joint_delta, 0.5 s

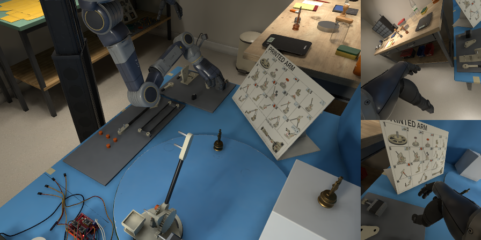R joints 22 25 -70 96 -15 -92 98, 490 -69 115, 21 20 -96, 70 -71 0, 54, tips 15 13 124, 24 81 126, 6 81 125, -10 40 66, -22 39 59. L joints -4 91 100 127 -54 -102 -122, 317 393 252, 0 0 -100, -100 0 0, 96, tips 15 12 123, 21 -106 124, 4 -106 125, -13 -107 122, -28 -104 102. Torso joints 622. Base. Camera 260 -1132 816, 6 76 -65, 100 -8 -1

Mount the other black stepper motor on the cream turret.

R243638589253576555655499t500500500i500500500m500500500r500500499l500500499 L501500501501501499498500 B500500500
